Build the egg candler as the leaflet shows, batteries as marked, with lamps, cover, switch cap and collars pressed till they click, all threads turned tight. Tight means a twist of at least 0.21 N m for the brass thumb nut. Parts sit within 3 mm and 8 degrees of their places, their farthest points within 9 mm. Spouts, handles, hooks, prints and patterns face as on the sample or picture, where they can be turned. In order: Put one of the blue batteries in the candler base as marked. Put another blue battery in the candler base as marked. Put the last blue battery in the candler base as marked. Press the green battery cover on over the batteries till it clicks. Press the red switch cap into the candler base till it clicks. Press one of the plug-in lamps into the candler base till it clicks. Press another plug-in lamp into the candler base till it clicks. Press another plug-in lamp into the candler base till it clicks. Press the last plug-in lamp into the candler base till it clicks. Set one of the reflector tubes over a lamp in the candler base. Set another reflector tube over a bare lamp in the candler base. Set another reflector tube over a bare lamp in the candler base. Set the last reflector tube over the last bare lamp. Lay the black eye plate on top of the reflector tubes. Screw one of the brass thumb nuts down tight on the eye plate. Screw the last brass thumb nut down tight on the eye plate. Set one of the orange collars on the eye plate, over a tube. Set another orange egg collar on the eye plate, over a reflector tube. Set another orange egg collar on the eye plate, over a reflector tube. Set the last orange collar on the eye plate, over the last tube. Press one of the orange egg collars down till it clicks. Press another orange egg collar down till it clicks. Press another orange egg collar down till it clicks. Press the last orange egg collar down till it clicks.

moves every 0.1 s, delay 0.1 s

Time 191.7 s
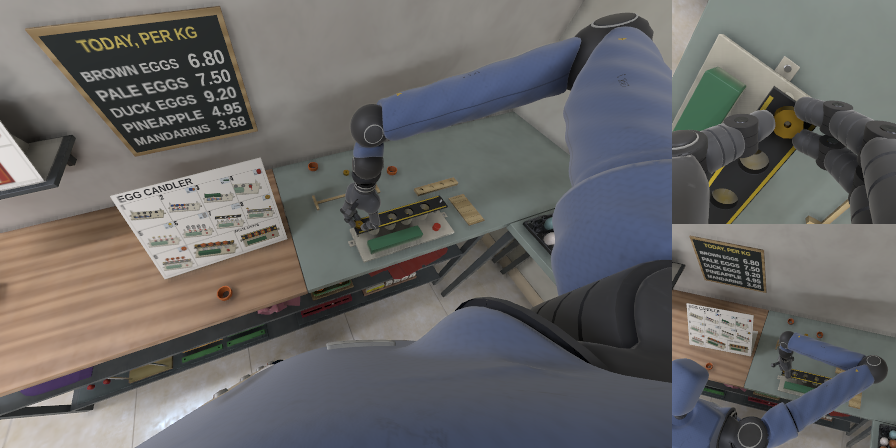C556 R517673368500600500428500570015t500481676i515518677m485519677e617550374 E486556

R498499498500531500500e504502499
R498499499500518500500t500509497
R498499499500508500500t500507497i500495498m500495498
Rt500506498i500496499m500496499
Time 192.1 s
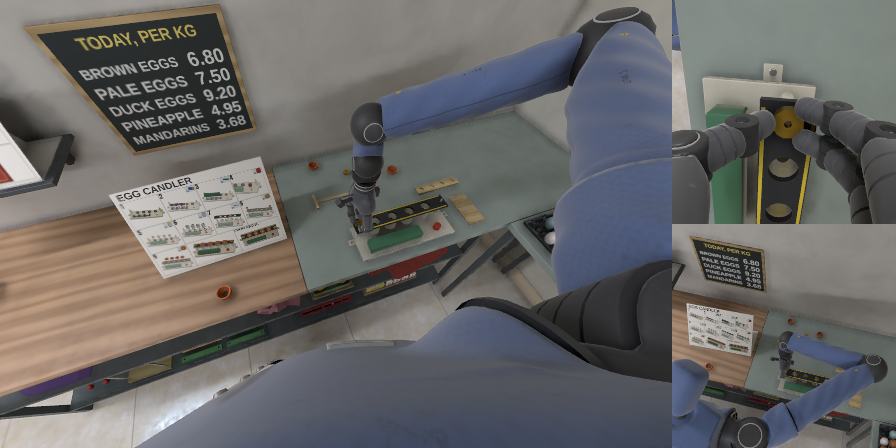C556 R517672368500600500468500595015t500481676i515518677m485519677e617549375 E486556

R499499499
Rt500505498i500497499m500497499
R499499499501498500500t500503499i500498499m500498499
R499499499501497500500t500499500i500500499m500501500
R499499499500491500500t500498500i500502500m500502500
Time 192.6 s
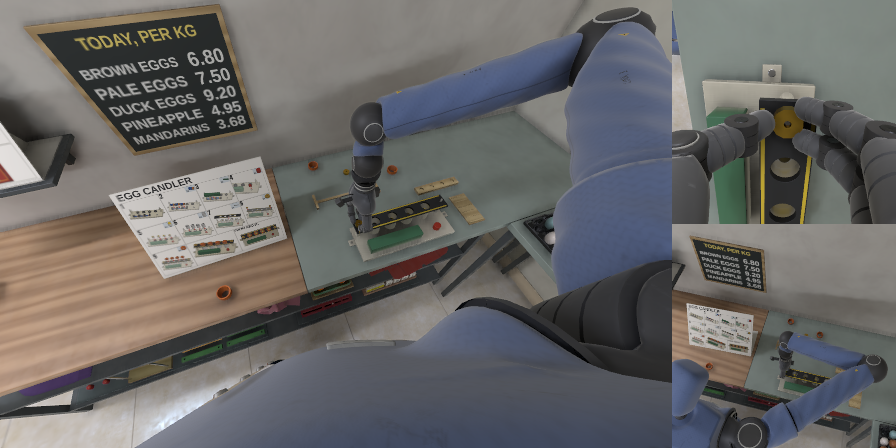C556 R517672368500600500468500595016t500480676i515518678m485519677e617549375 E486556

R499499499500482500500t500497500i500503500m500503500
R500499499500470500500t500496500i500504500m500504500
R501499499500459500500i500504500m500504500e502497499
R501499500500453500500
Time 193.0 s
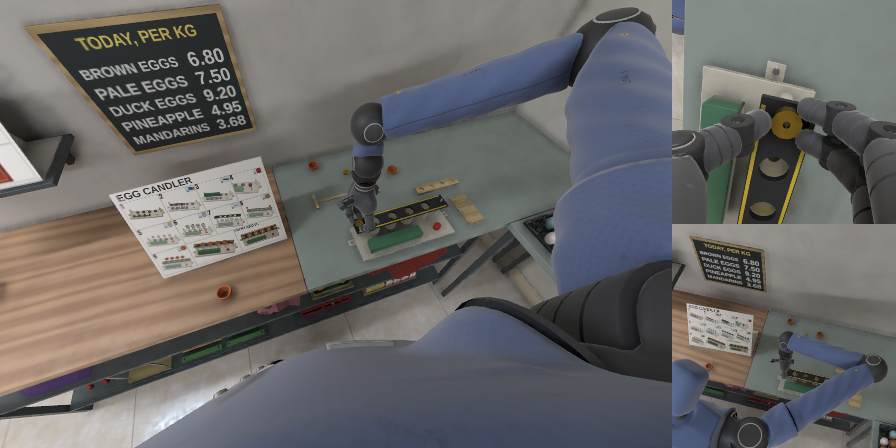C556 R517672368500600500440500580024t500476676i515522677m485523677e618549374 E486556

R500498500500452500500t500498500i500502500m500501500e502495499
R500498500500453500500t500498500i500502500m500501500
R499498500500451500500e500496500
R500499500500452500500i500501501m500501501
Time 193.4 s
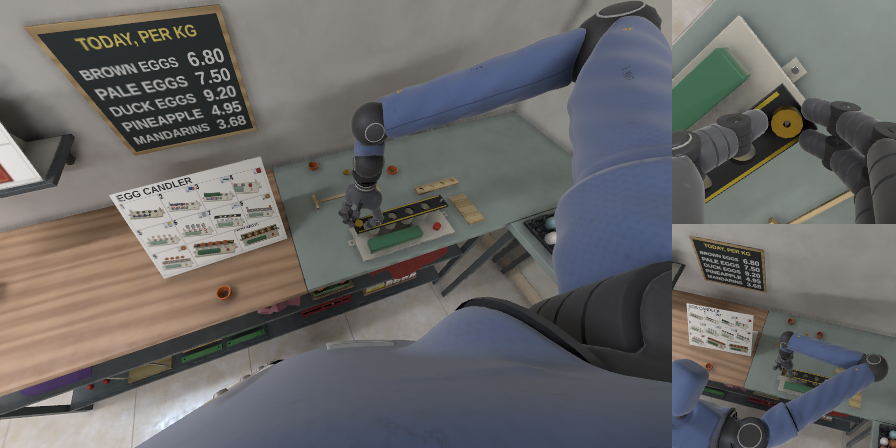C556 R518672368499600500402499522028t500474676i515525677m485525677e617547375 E486556

R499499500500452500500e499494500
R499500500500452500500
R498498500500452500500
R499497500500453500500e499493500
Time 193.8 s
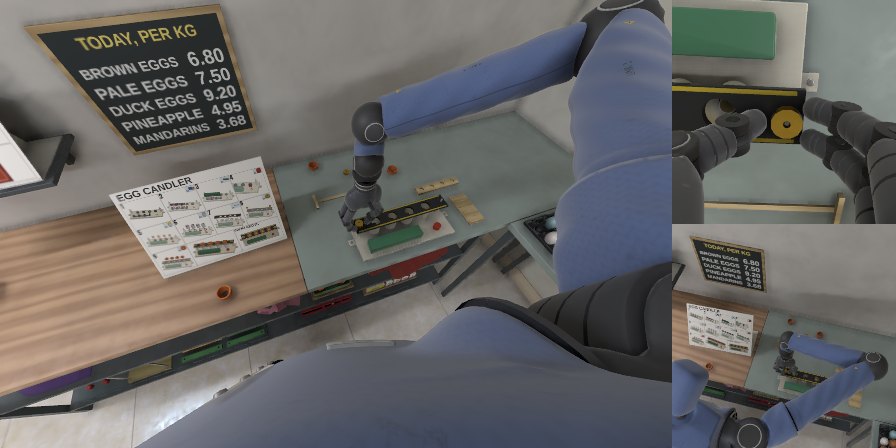C556 R517672369500600500412500453030t500473676i515525678m485526678e616544375 E486556

R498499500500452500500
R498498500500452500500
R498499499500451500500e500496500
R498499499500451500500
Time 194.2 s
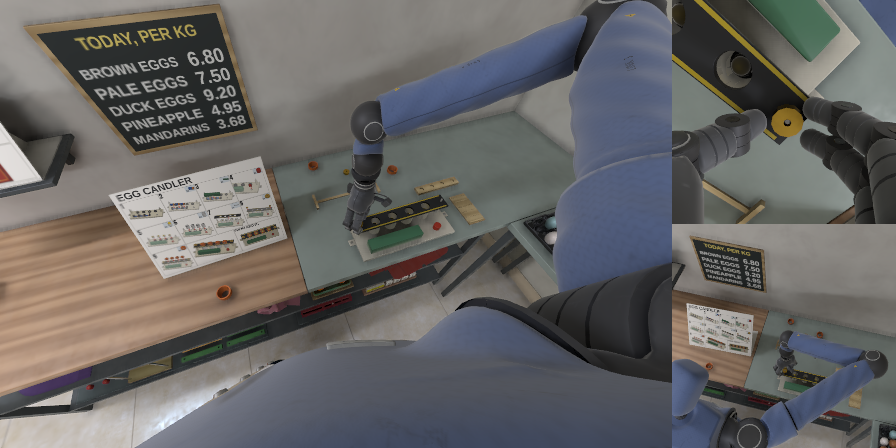C556 R517672369500600500463500407030t500473676i515525678m485526678e615542376 E486556

R498499499500449500500e497493501
R498498499500449500500
R498498498500450500500
R498499498500450500500e500497500
